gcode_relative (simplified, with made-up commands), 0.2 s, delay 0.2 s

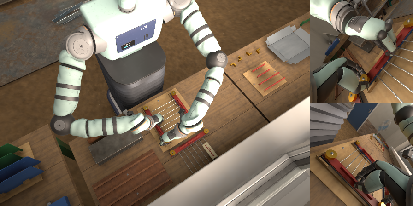R 416 -77 32, 0 1 -100, 0 100 1, 1, tips 13 31 104, 21 44 105, 4 44 105. L 516 -78 34, 0 -1 -100, 12 99 -1, 15, tips 13 -25 104, 19 -54 105, 3 -53 105. Base. Camera 709 -263 1001, -37 22 -90, 52 85 0

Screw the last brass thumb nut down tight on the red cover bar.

T1 G91 G1 X0.0 Y0.0 Z0.0 A0.0 B0.0 C0.0 S0.0
T2 G91 G1 X0.0 Y0.0 Z0.0 A0.0 B0.0 C0.0 S0.2
